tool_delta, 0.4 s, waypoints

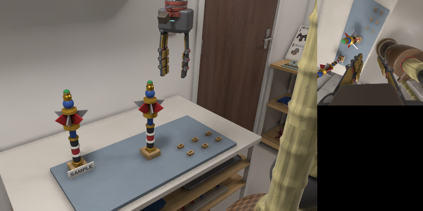R 51 275 804, 0 100 0, 91 0 -41, 50. Base. Camera 1471, 0 44 90, 100 -1 0

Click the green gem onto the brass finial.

done
